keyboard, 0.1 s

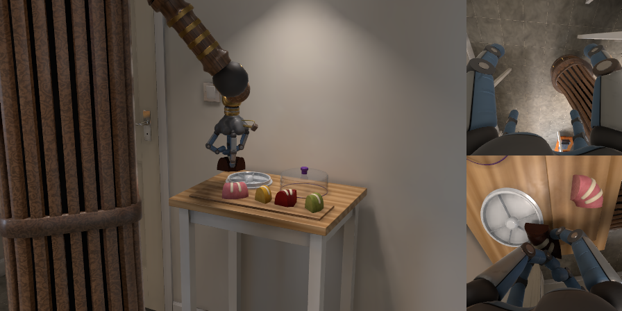R -9 555 2101, -1 100 0, -99 -1 -13, 0, tips 0 27 140, 30 0 183, 0 33 124, -29 0 182. L -675 401 2105, 0 100 0, 94 0 35, 195, tips 0 110 179, 110 0 179, 0 -110 179, -110 0 179. Camera 670, 0 25 97, 100 0 0

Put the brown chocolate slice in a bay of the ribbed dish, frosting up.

R> d15 w11 e9
